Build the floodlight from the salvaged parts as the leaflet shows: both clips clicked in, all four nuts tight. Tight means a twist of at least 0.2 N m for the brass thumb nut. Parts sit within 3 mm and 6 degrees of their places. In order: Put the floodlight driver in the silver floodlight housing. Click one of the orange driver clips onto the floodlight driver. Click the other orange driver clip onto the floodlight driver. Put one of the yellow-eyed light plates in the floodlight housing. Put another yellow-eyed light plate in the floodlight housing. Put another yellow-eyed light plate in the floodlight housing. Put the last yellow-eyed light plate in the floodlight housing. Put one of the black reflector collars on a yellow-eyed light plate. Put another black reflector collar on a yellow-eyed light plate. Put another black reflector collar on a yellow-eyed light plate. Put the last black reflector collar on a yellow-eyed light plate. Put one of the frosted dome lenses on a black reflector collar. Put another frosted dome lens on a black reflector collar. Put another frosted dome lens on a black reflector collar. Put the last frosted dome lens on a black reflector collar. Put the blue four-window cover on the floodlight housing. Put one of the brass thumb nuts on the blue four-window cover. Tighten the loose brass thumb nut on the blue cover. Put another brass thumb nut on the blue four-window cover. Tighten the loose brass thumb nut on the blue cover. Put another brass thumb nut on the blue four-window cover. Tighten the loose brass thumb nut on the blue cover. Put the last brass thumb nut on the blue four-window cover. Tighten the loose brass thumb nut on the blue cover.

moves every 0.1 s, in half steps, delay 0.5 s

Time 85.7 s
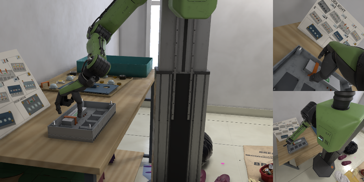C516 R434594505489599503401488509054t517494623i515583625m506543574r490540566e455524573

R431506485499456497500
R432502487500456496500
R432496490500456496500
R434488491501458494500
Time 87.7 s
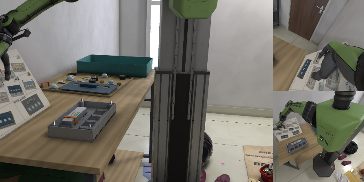C516 R373560507508599492476494403035t515512624i515582625m506543574r490540566e432480556

R480452544500492512500
R480464539500496512500
R483472534500498512500
R486480529500498509500
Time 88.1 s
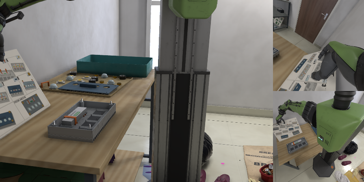C516 R367544517506600493489494401035t515512624i515582625m506543574r490540566e432479554

R490486522501498507500
R496492511500500504500
hold
R500500500
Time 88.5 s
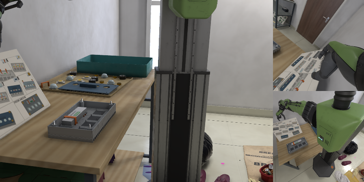C516 R363534525498600493495493400035t515512624i515582625m506543574r490540566e432479555

hold
hold
hold
B500500497
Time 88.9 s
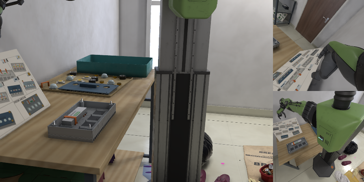C516 R361532529493599492496492400035t515512624i515582625m506543574r490540566e432480555

B500500488
B500500474
R500500504 B500500460
R501500507 B500500447
B500500438
B500500431
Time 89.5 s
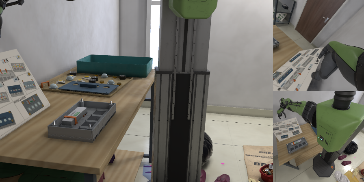C516 R360532532493599493495492400035t515512624i515582625m506543574r490540566e432480557

R502498501 B500500427
B500500425
B500500426
B500500429
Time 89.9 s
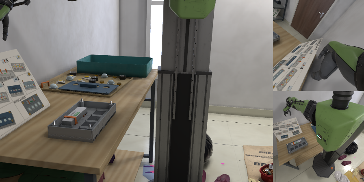C516 R356532562492599494480492402035t515512624i515582625m506543574r490540566e431480576

B500500435
B500500444
B500500455
B500500467
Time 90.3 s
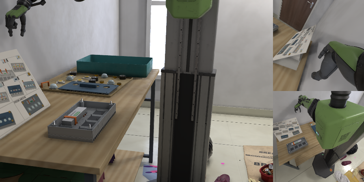C516 R358532607491599496459492409035t515512624i515582625m506543574r490540566e435480604

R498500495 B500500481
hold
R498498495
hold
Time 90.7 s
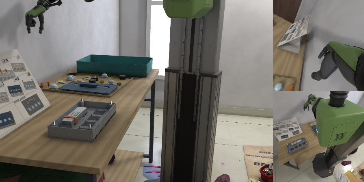C516 R367532641490599497444492418035t515512624i515582625m506543574r490540566e442480625

hold
hold
hold
R500504500
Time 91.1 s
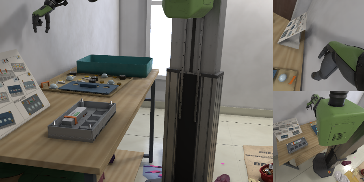C516 R369532647490599497441492420035t515512624i515582625m506543574r490540566e443480629

R501514498e500516500
R501528498e500530500
R500538500e500540500
R500548500e502544501
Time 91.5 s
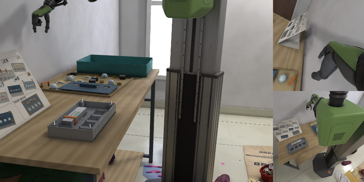C516 R369532647490599497441492419035t515512624i515582625m506543574r490540566e443480628

R500552500e502546501
R500548500e502544501
R500542500e500542500
R502540501e500542500
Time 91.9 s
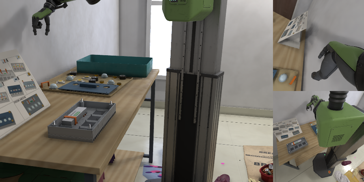C516 R369537647490599497441492419035t515512624i515582625m506543574r490540566e443485628

R502540501e500542500
R500542500e500542500
R501542498e500542500
R501540498e500542500
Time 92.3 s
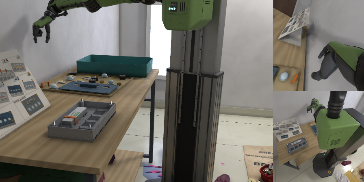C516 R369548647490599498441492420035t515512624i515582625m506543574r490540566e443495629

R500538500e500542500
R500542500e500542500
R500542500e500542500
R500540500e500542500
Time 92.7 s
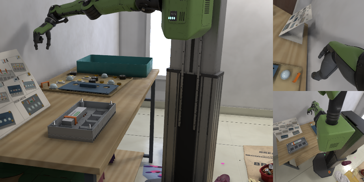C516 R369557647490599498441492420035t515512624i515582625m506543574r490540566e444504629

R500536500e498542499
R501530498e497540496
R500518500e498526499
hold
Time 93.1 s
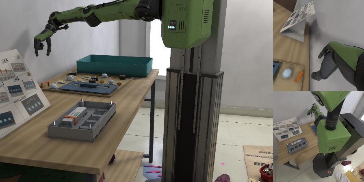C516 R369566647490599498441492420035t515512624i515582625m506543574r490540566e444513629

hold
hold
hold
hold
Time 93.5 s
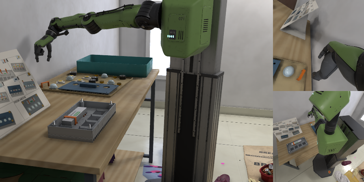C516 R369573647490599498441492420035t515512624i515582625m506543574r490540566e443521628

R503524499
R504546500500502500500
R503554502500506500500
R501554503502506501500
R500554500503504502500
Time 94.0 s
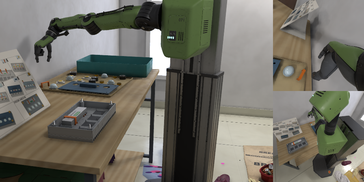C516 R369573647490599498441492420035t515512624i515582625m506543574r490540566e443521628

R501554498503504504500
R501552498504504505500
R500550500506502506500
R502542501504502505500
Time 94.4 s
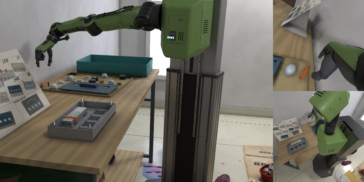C516 R370582647490599498439492421035t515512624i515582625m506543574r490540566e445524630

R501532498504502505500
R501516498
R500504500
hold
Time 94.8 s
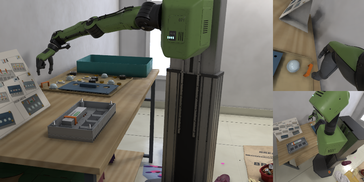C516 R370594647487599501437493423035t515512624i515582625m506543574r490540566e447526633

hold
R500512500501500503500
R500522500503500504500
R501522498503502504500
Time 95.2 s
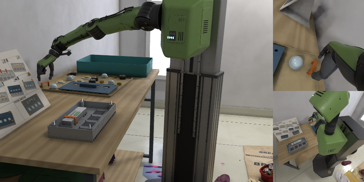C516 R370599647485599504437493423035t515512624i515582625m506543574r490540566e448528633

R501516498
R503512499503500502500
R502510501502500501500
hold
hold
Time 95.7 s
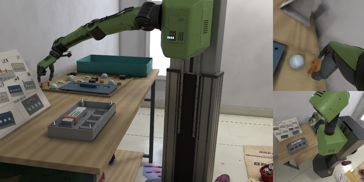C516 R370602647483598505437493423035t515512624i515582625m506543574r490540566e449529634

hold
Rt500503500i500496500
Rt500504500i500495500
Rt500504500i500495500
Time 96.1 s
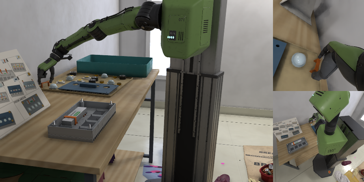C516 R370605647482598506436493424035t515512624i515582625m506543574r490540566e450529634

Rt500504500i500495500
Rt500504500i500495500
Rt501500500i500499500
Rt501506499i501494499m500500499r500500499
Rt501511498i501489498m500500497r500500497
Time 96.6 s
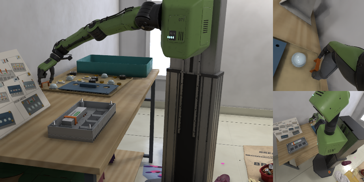C516 R370605647482598506436493424031t515515624i515578625m506543574r490540566e450529634

Rt500515498i501486498
Rm500500497r500500497
Rt501515498i502485497m500500497r500500497
Rm500500497
Rm500500497r500500497
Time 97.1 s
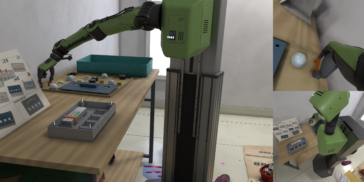C516 R370605647482598506436493424028t515516624i515575625m506543573r490540565e450529634

hold
R500492500m500500497r500501497
R500480500e500482500
R500464500m500500497r500501498e500466500
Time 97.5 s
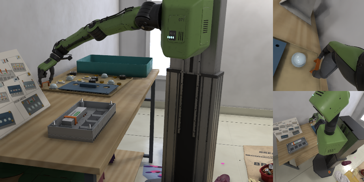C516 R370605647482598506436493424026t515517624i515574625m506543569r490540561e450529634

R501452498e500456500
R503446499e498454499
R503448499m500501499r500501499e498454499
R501452498e500456500
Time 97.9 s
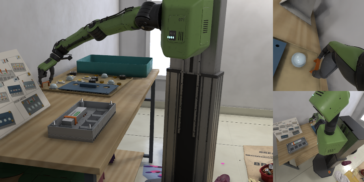C516 R370604647482598506436493423026t515517624i516574625m507543566r490541558e449528634

R501454498e500456500
R503454499e500456500
R503456499e500456500
R503454499e500456500
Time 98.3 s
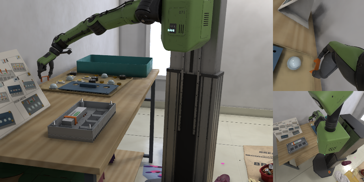C516 R370593647482598506436493423026t515517624i516574625m507543564r490541557e449518634

R501454498e500456500
R501460498e502458501
R501474498e503468502
Re502486501
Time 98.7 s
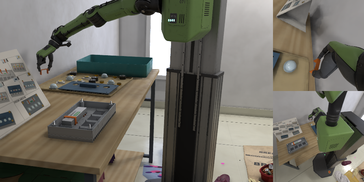C516 R370583647482598506436493423027t515517624i516574625m507544563r490542556e449508634

R500498500
hold
hold
hold
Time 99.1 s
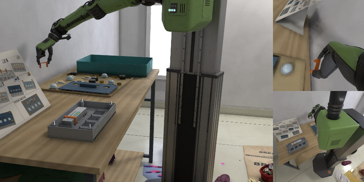C516 R370574647482598506436493423027t515517624i516574625m507544563r490542556e450499634

R497508489500504500500
R493522476501510498500
R489534462499516497500
R489542453499522497500
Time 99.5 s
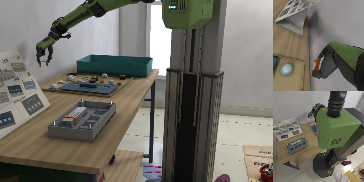C516 R370574647482598506436493423027t515517624i516574625m507544563r490542556e450499634

R491546442501526498500
R496548436502528501500
R501546432501530503500
R511544431501532503500
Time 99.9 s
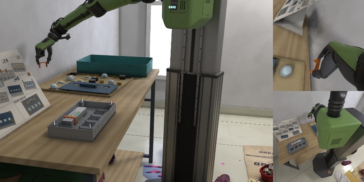C516 R369577644483598507432494427027t515517624i516574625m507544563r490542556e449498634

R518540435500532504500
R528536440501534507500
R539532446500534509500
R549526449500534509500
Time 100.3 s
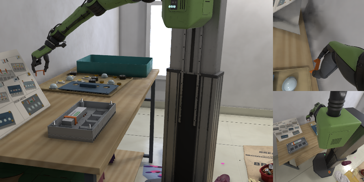C516 R368587631486599510419495441027t515517624i516574625m507544563r490542556e449497634

R557518451500534509500
R560510453498534508500
R564504458498534508500
R569498463498534508500
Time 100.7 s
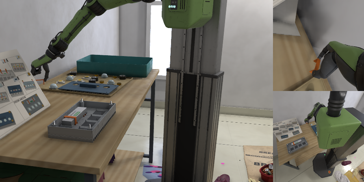C516 R373596617485598514408491463027t515517624i516574625m507544563r490542556e450498635

R574494466496534507500
R575492468494534506500
R576488471495532504500
R576484471495532504500
